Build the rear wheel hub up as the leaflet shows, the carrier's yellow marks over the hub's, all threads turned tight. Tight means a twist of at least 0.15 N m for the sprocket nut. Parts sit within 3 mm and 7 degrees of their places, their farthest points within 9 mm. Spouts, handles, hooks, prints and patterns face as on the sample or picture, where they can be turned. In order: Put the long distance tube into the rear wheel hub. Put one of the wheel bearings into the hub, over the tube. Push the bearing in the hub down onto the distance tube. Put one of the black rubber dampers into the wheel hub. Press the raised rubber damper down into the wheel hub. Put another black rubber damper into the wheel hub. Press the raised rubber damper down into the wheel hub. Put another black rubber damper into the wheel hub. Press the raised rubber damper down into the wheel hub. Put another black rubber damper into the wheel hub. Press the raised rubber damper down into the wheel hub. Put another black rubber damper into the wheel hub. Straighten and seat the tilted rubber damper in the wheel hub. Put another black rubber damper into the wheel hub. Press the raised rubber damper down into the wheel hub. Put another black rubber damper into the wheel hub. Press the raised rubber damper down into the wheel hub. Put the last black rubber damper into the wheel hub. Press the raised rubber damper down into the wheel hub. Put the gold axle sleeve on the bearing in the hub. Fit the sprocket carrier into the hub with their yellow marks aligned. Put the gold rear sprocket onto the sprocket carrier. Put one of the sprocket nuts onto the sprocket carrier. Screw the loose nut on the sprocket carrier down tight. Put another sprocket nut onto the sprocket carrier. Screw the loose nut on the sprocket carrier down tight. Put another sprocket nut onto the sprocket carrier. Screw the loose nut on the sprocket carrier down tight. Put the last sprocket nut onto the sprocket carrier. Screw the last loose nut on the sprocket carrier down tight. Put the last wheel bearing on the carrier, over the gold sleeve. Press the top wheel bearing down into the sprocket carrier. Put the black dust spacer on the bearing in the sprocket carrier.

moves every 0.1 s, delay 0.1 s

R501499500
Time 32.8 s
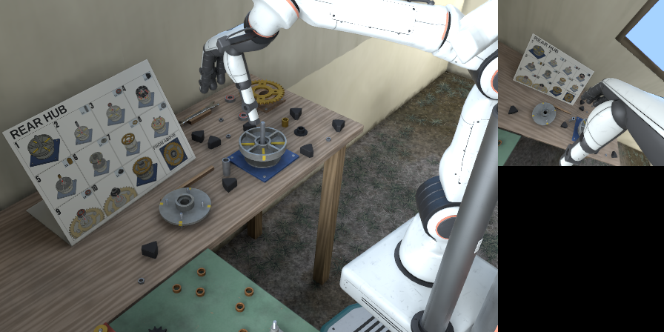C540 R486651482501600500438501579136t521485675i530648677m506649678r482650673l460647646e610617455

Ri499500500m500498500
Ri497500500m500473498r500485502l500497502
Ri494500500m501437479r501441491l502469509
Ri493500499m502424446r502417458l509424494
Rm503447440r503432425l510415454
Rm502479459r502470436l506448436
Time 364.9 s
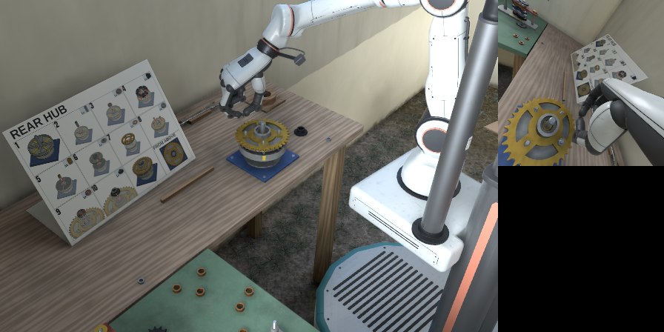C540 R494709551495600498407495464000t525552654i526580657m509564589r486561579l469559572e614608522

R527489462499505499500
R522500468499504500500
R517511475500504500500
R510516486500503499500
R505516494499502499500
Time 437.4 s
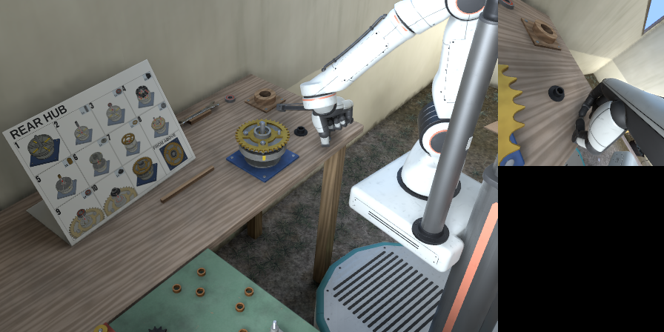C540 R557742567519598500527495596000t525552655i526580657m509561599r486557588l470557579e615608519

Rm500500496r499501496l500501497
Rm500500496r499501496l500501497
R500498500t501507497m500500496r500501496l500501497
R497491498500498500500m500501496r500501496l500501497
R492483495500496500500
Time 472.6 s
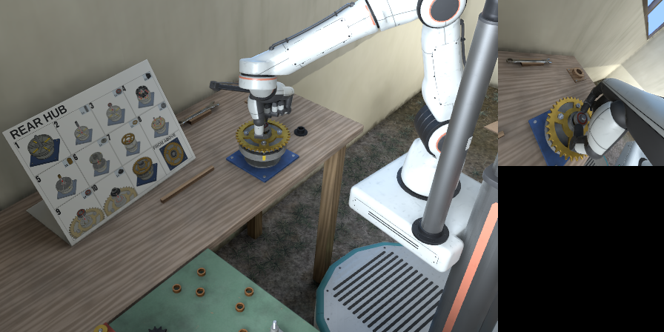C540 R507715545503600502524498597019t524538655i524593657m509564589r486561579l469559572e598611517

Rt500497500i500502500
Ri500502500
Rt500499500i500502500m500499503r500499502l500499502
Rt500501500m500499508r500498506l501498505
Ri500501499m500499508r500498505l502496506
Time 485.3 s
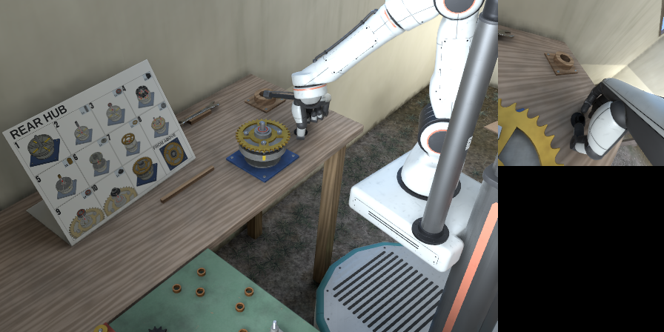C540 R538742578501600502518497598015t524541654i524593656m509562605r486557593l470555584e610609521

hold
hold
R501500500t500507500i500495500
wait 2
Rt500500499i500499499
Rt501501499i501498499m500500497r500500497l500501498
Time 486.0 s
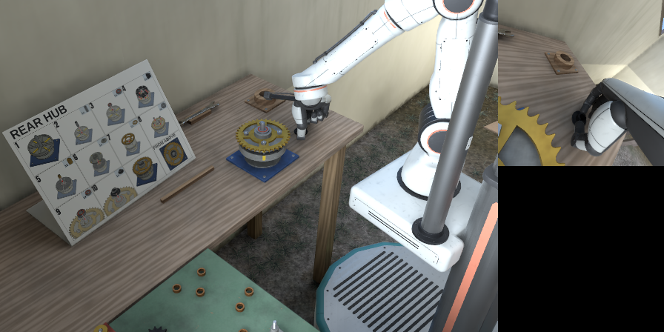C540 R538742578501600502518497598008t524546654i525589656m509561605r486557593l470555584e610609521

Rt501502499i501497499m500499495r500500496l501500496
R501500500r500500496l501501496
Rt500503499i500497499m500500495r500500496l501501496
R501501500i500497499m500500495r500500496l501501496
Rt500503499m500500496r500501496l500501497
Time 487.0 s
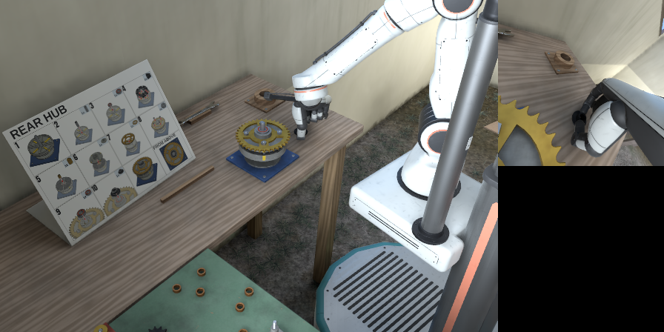C540 R538742578501600503518497598006t525547654i525587655m509562591r486559581l469559573e610609521

hold
Rm500502498r500502499
R501495500
R501485500
R498473498
R496463494500501500500
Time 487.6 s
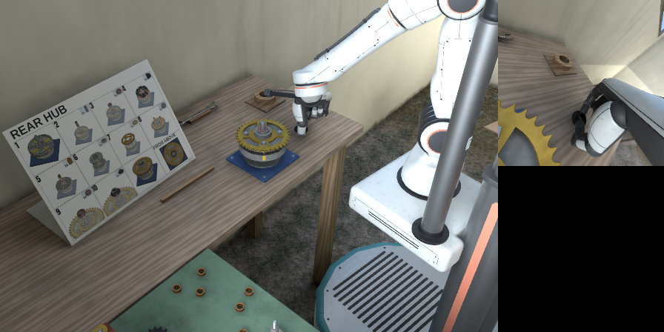C540 R537736577501600502518497598007t525547654i525587656m509564589r486561580l469559572e614608520

R492459486
R487460477500501500500
R482466470500501499500
R478472466499501499500
R474476466499501499500
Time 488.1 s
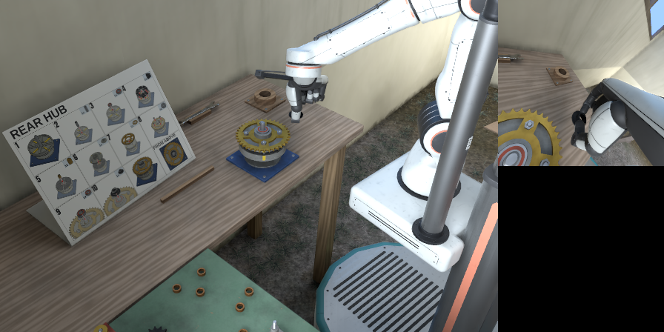C540 R531718566501600504520496598007t525547654i525587656m509564589r486561580l469559572e621608518

R471476468499501499500
R469477471498501500500
R468478474498501500500
R470484478
R474492482499501500500
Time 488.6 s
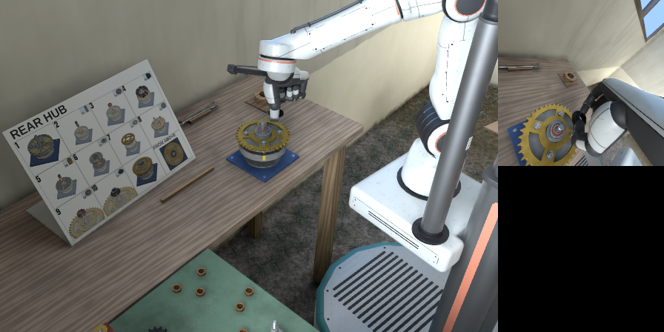C540 R515706550502600503522497597007t525547654i525587656m509564589r486561580l469559572e611609518

R480500487
R488508493
R496509497
R500505499499500501500
hold
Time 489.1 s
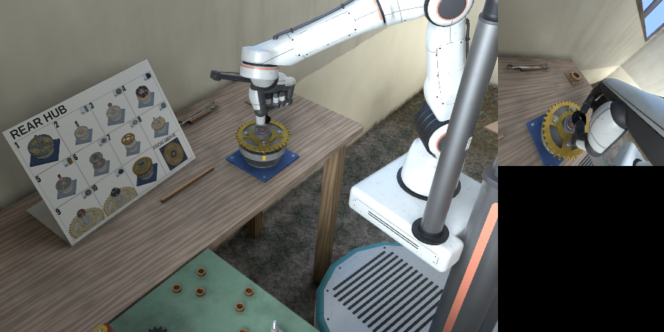C540 R507708545502600502523497597007t525547654i525587656m509564589r486561580l469559572e601610517

hold
hold
R501500500
R501501500
R501503501501500500500
R500504501
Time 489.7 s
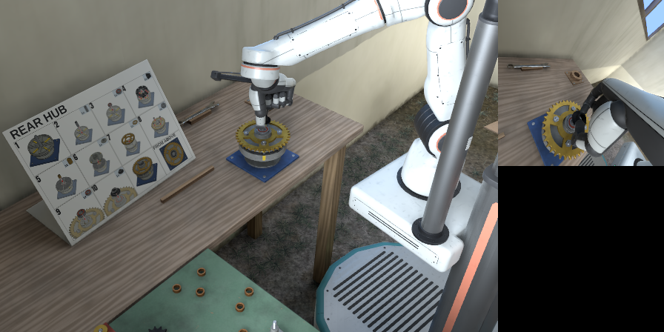C540 R507709545502600502523498597007t525547654i525587656m509564589r486561580l469559572e601610517

R500505500
R501505500
R501504500
hold
hold
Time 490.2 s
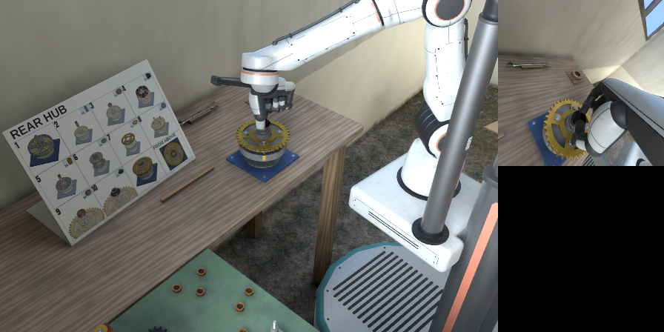C540 R507711545502600503523497597007t525547654i525587656m509564589r486561580l469559572e600610517

hold
R501502501
R501506501500501500500
R502507500
R502506500
R501506500
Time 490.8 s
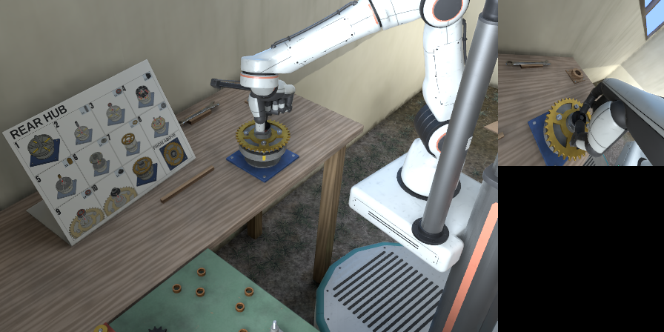C540 R507714545502600503524497597007t525547654i525587656m509564589r486561580l469559572e599611517

R501506501
R501504501
hold
hold
R501499500
R501498500
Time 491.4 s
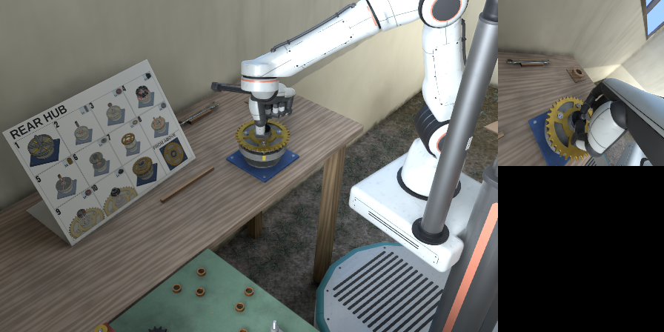C540 R507716545502600503524497597007t524547654i525587655m509564589r486561580l469559572e598611517

R501498500t500501500i500499500
Rt500499500i500500499
Rt500498500i500501500
Rt500498500i500502500
Rt500498500i500503500
Rt500497500i500503500
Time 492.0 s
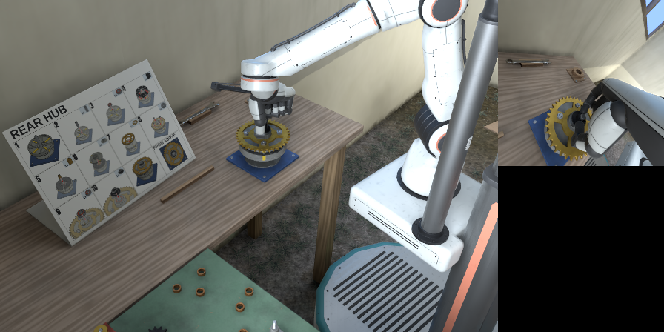C540 R507715545502600503524497597011t524545654i525589656m509564589r486561580l469559572e598611517

Rt500496500i499503500m500499505r500498503l501498503
Rm500499508r500499505l501496504
Rm500499508r500499504l501498507
R501498500t500498501i500502501m500500509r500498509l500499505
R501490500t499493501i499507501m500499508
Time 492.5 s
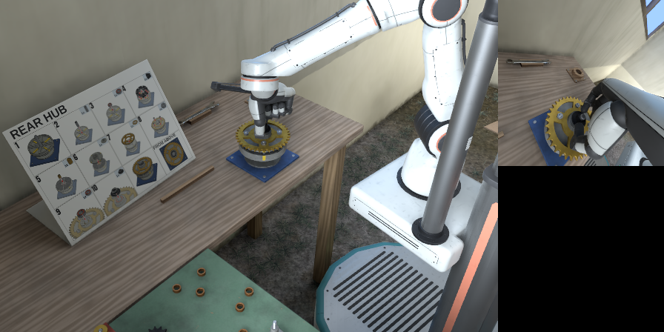C540 R507715545502600503524497597016t524541654i524593656m509563596r486559584l470556577e598611517

R502480500i499507500m500499506r500499507l500500502
R503471496l501500502
R505465491t500498500l501500502
R508466484m500500501l500500503
R510470480
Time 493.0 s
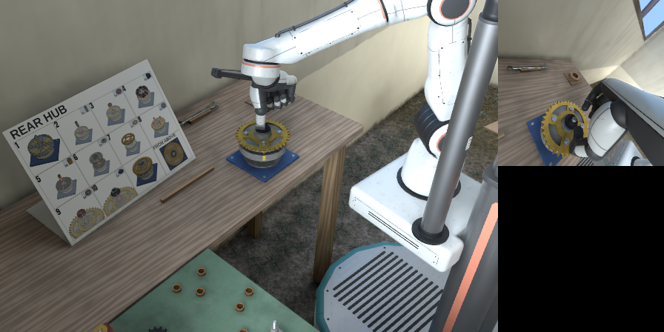C540 R508702542501600503524497597026t523534655i523600656m509562605r486557594l470556582e605609517

R510474480l500500502
R509479483
R507484487
R505488491
R503494495
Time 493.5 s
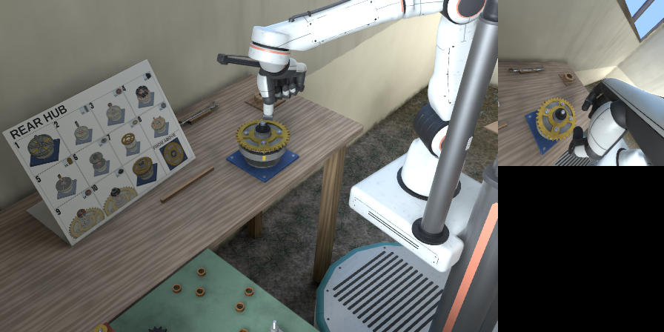C540 R513690533501600503524497597026t523533655i523600656m509562605r486557594l469556584e610609516

hold
hold
hold
R501499501
hold
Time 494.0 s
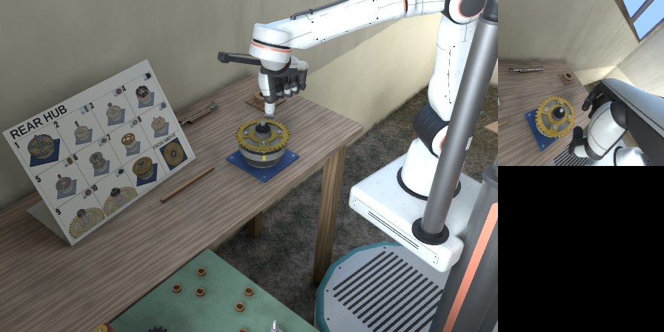C540 R513689532502600503524497597026t523533655i523600656m509562605r486557594l469556584e610609516

hold
hold
hold
hold
hold
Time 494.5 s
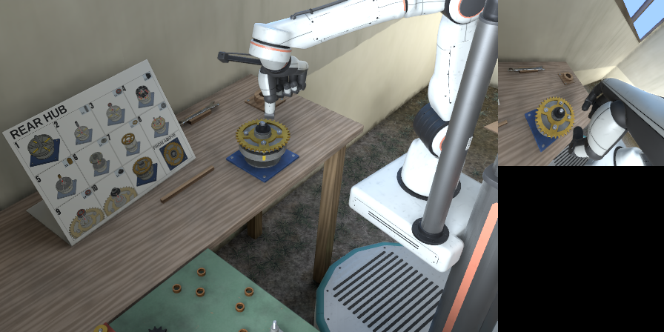C540 R513689532502600503524497597026t523533655i523600656m509562605r486557594l469556584e610609516

done
